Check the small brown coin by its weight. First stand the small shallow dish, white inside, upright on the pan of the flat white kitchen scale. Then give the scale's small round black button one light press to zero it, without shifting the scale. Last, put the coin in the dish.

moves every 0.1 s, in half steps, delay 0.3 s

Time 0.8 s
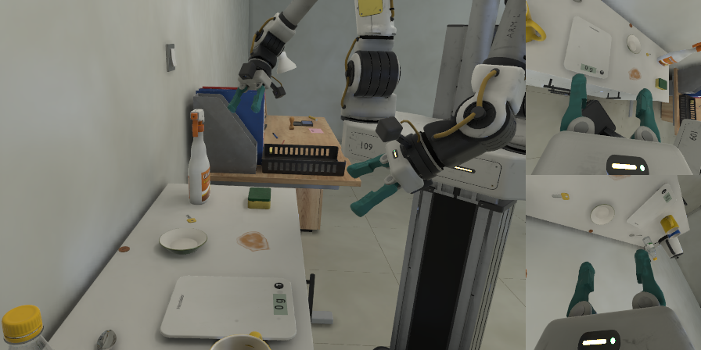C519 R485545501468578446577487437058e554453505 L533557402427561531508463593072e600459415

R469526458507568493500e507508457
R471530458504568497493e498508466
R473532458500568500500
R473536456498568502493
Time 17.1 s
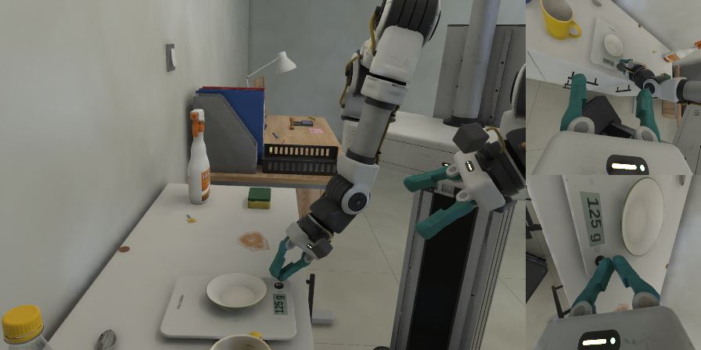C519 R506608420438576483426435480000e557492438 L549555380427561531508463593072e604460409

R500508502
R502508502
R502508502
R500508502
hold
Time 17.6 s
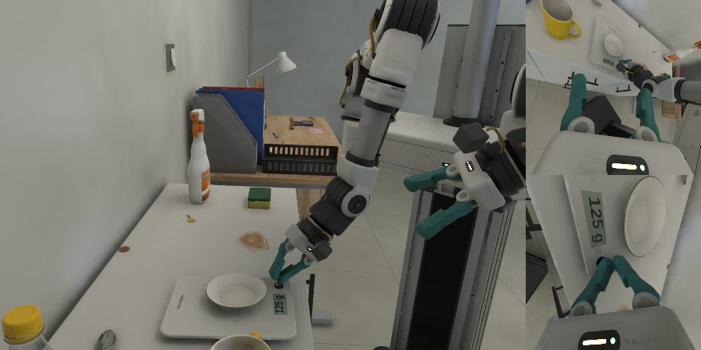C519 R506609420438576483426435480000e557493437 L548555380427561531508463593072e604460409

R500504502
hold
R500504502
R500504502
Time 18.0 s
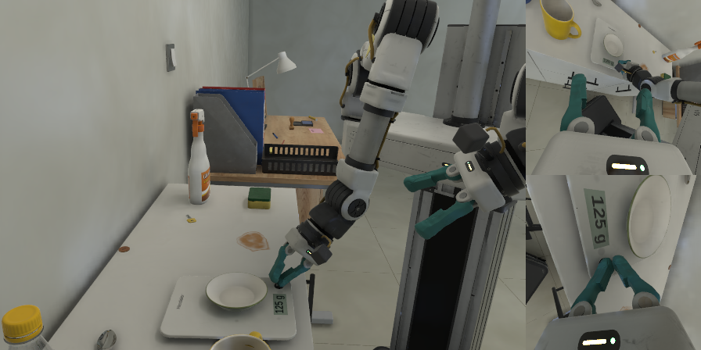C519 R506610420438576483426435480000e557495437 L548555380427561531508463593072e604460409

R500504504
R501504504
R501504504
R500498502
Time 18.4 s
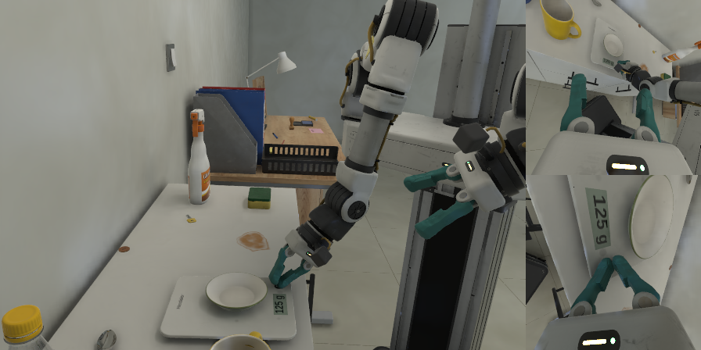C519 R506611420438576483426435480000e556496437 L549554380427561531508463593072e604460409

hold
hold
hold
hold
hold
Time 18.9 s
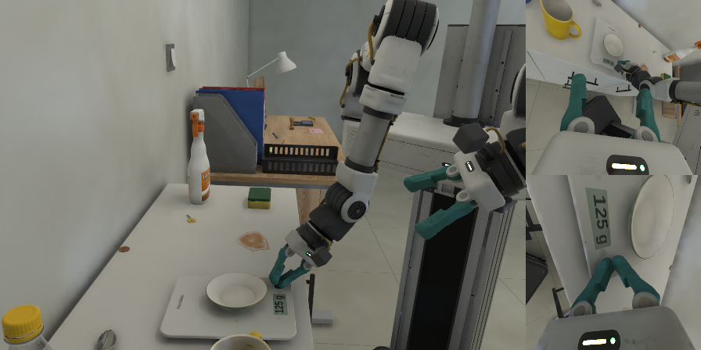C519 R506611420438576483426435480000e556496437 L549555380427561531509463593072e604460409

R501492504
R501482504
R500468502
R500460500
R500470502
R502486502
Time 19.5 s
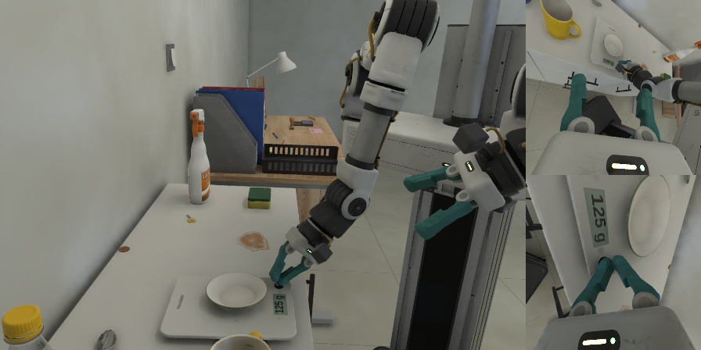C519 R506609420438576483426436480000e557495437 L548555380427561531509463593072e604460409

hold
hold
hold
hold
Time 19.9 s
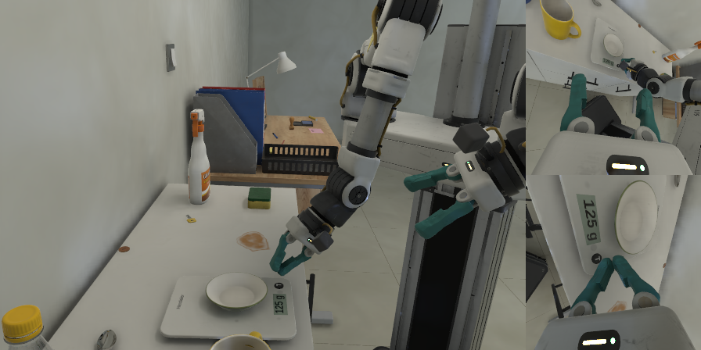C519 R506605420438576483426436480000e558490439 L549554380427561531509463593072e604460409

R485494510500502500500
R463490520500504500500
R433484534498508502500
R412478544498508502500
R397474552500510504500
R393472553500510504500
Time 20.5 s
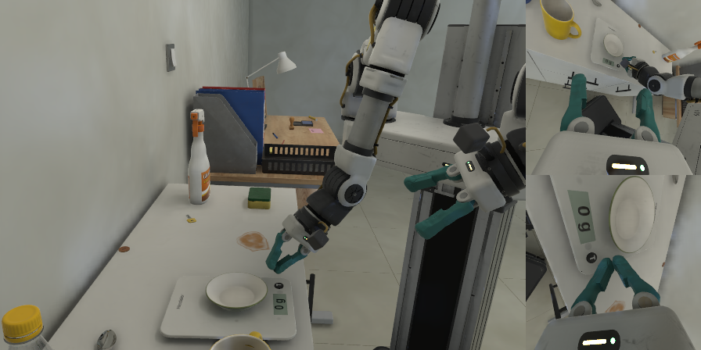C519 R503604422437576484426435481000e556489440 L549554380427561531509463593072e604460409

R394474556500512504500
R392472555500512504500
R392474555500512504500
R392476555500512504500
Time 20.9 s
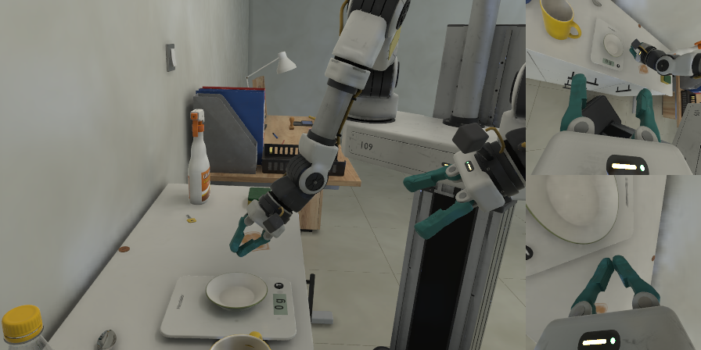C519 R484600430435575488426434486000e544487443 L548555380427561531508463593072e604460409

R392482555500510502500
R392484555500510504500
R392492555498510504500e435520538
R393500553498512504500e435532536
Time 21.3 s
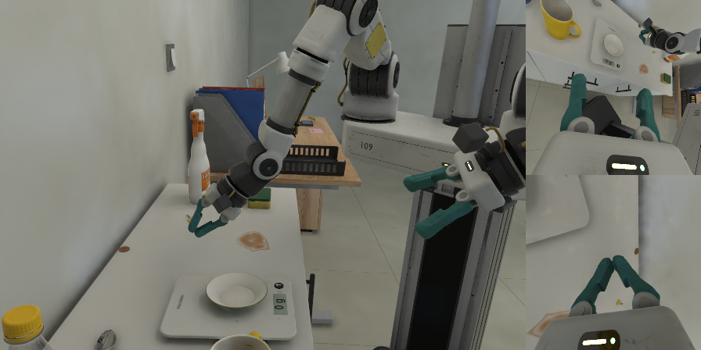C519 R462595441433573493427432492000e532487448 L548554381427561531508463593072e604460409

R393514551500512504500
R400526546500510504500
R417544536
R439554523500504502500
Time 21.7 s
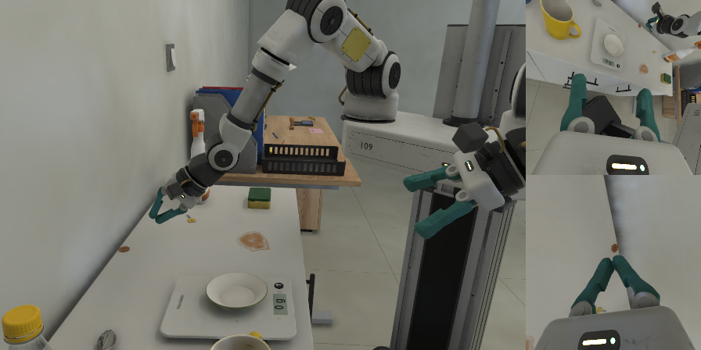C519 R440594451431572498428431498000e519491455 L548554381427561531508463593072e604460409

R464548512
R484534502
R498516500
hold
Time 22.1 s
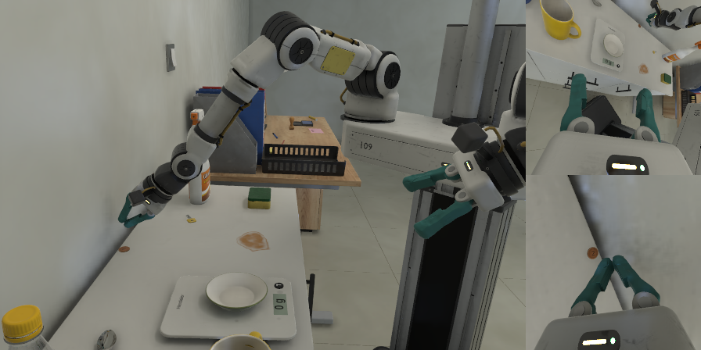C519 R422602459430571502429430502000e509505459 L548554381427561531508463593072e604460409

hold
hold
hold
hold
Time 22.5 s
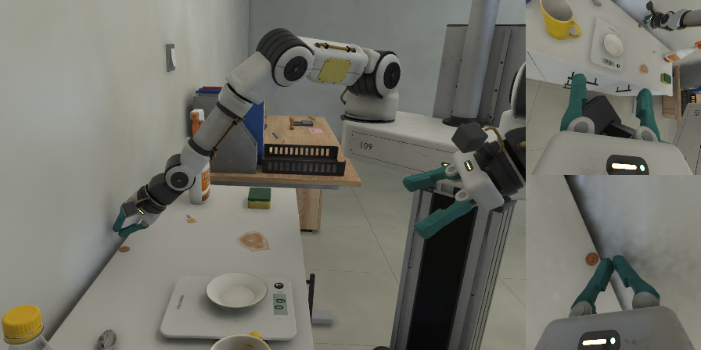C519 R420606459430571502429429502000e508510460 L548554381427561531508463593072e604460409

hold
R500498498
hold
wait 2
R502510502
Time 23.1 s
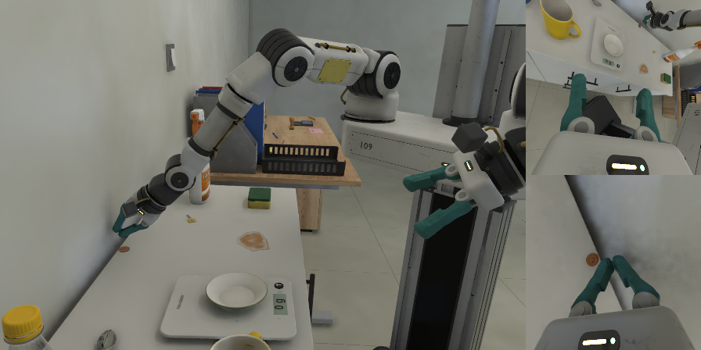C519 R419607458430571502429429502000e508511460 L548554381427561531508463593072e604460409

R500524502
R498536502
R498538502
R500534502
R502526500498498502500
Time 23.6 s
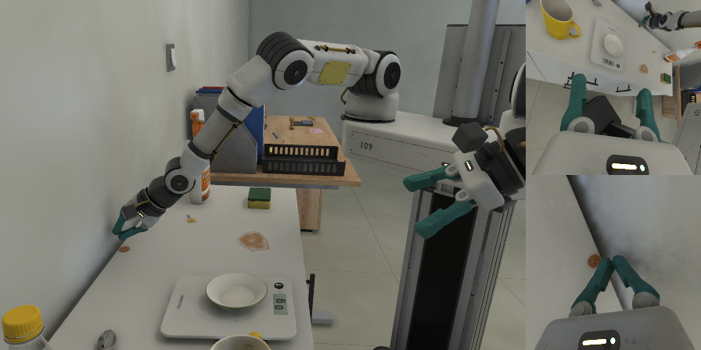C519 R419610459430571502429429502000e507515460 L548554381427561531508463593072e604460409

R510514499
R521508496
R535508494
R549510492
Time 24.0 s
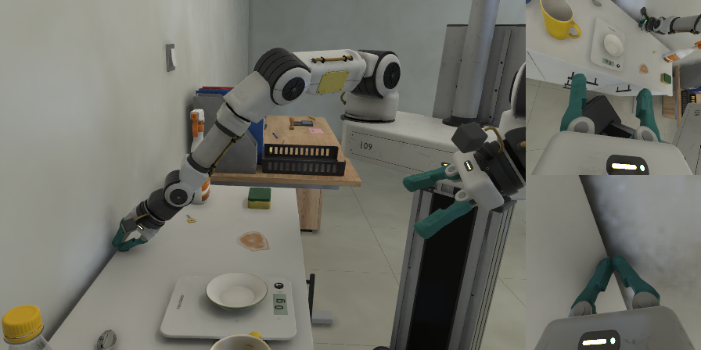C519 R418615459429570502430429502000e507519460 L548554381427561531508463593072e604460409

R558510491
R560510491e516478484
R560510491
R560510491
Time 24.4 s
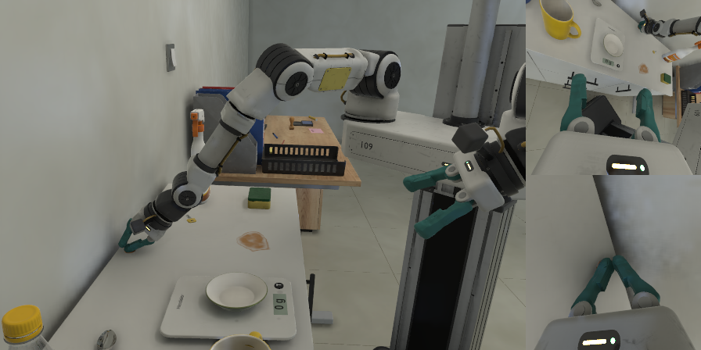C519 R425615457428569501431428502000e509515457 L548555381427561531508463593072e603460409

R562510491
R562510491
R560510489
R562510489
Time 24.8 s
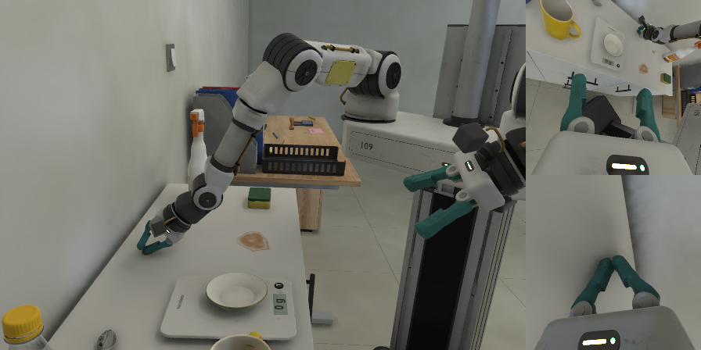C519 R434615456428570501431428502000e511512455 L548554381427561531509463593072e604460409

R562510491
R562510491
R562510491
R562510491
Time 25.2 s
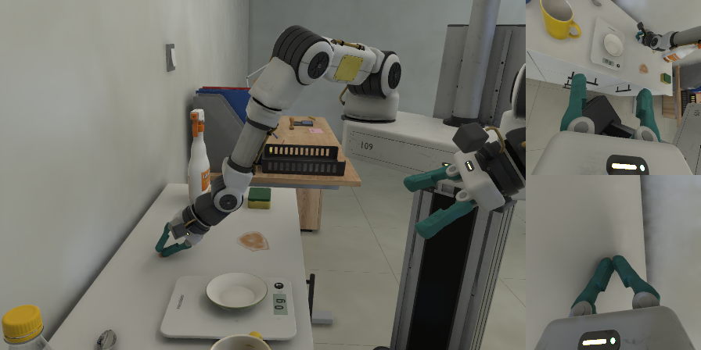C519 R445615454428570501430428502000e516509451 L549554381427561531509463593072e604460409

R562510491
R560510489
R556510491
R547510492
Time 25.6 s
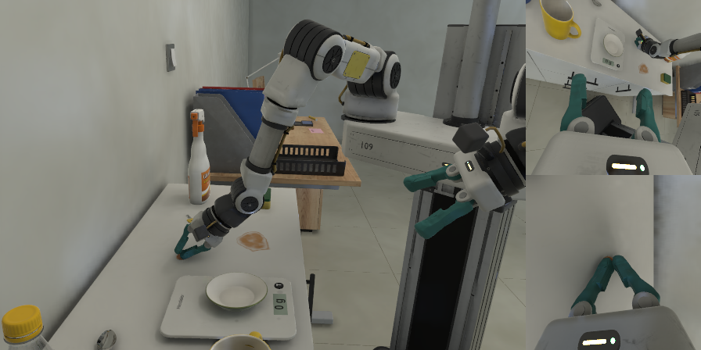C519 R456615452428570501430428502000e521506447 L549554381427561531509463593072e604460409

R535510496
R523508497500500496500
R514500500
R508492499e500486504
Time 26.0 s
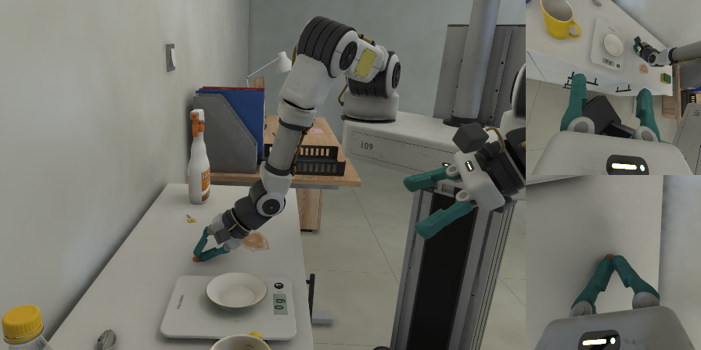C519 R466615450428569501431428502000e526505444 L549555381427561531509463593072e604460409

R496484500e495486507
R488480499e495486507
R490486499
hold
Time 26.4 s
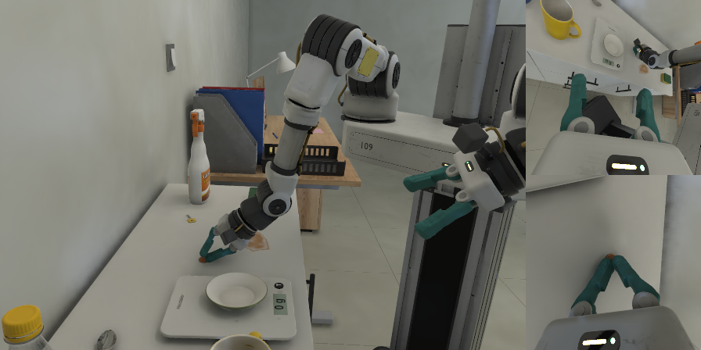C519 R468615450429570501430429502000e527504444 L548555380427561531508463593072e604460409

R500498502
hold
hold
hold
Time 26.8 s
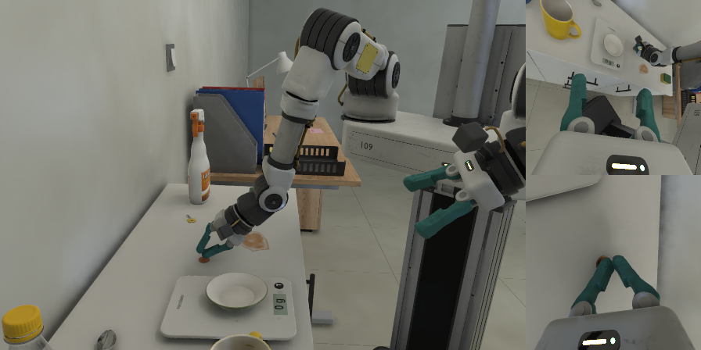C519 R467613450429571501429429502000e527501445 L548554381427561531508463593072e604460409

hold
hold
R502500502
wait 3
R494504503
R485510504
R485516506
R492516503
R508510501
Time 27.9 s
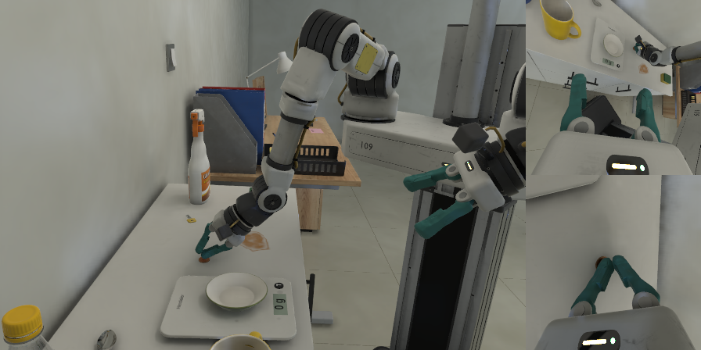C519 R466614450429571501429429502000e526502445 L548554381427561531508463593072e604460409

R523506497
R545506493
R562506489
R574506487502502498500
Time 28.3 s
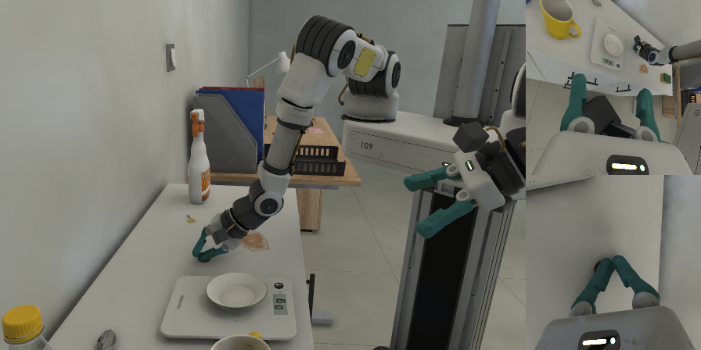C519 R465615450429570501430429502000e525504445 L549554381427561531508463593072e604460409

R576506487
R578508487
R576508489
R576508489
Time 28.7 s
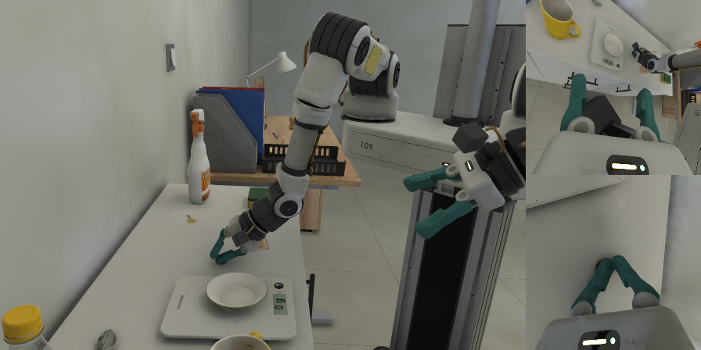C519 R476615448429570502430429502000e531503442 L548555381427561531508463593072e603460409

R578506487e534498488
R578508487
R576508487
R576506489
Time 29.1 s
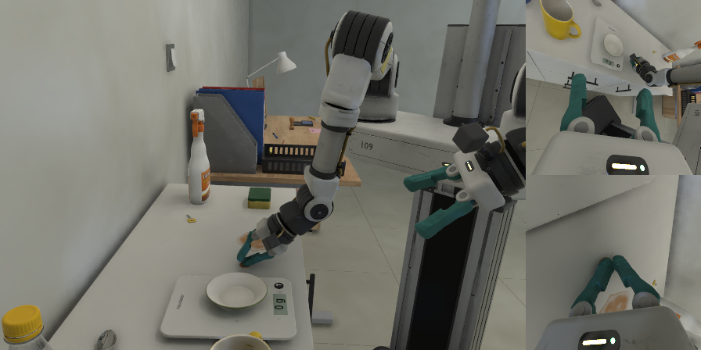C519 R490615446429570502430429502000e539502438 L549554381427561531509463593072e603460409

R574506487
R570506488
R562508491
R543506495
